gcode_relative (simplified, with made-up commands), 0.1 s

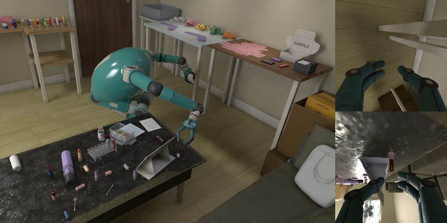R 542 -612 505, -32 -74 -59, 92 -39 -1, 28, tips 0 -23 145, 12 22 147, -12 22 147. L 561 414 461, 46 19 -87, 67 56 48, 27, tips 0 23 145, 12 -21 146, -12 -21 146. Base. Camera 549 -1840 1438, -8 85 -51, 99 13 6

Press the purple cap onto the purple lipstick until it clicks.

T1 G91 G1 X-0.3 Y-0.5 Z-0.7 A-0.2 B0.0 C0.0 S27.6
T2 G91 G1 X0.0 Y0.0 Z0.0 A0.0 B0.0 C0.0 S27.9
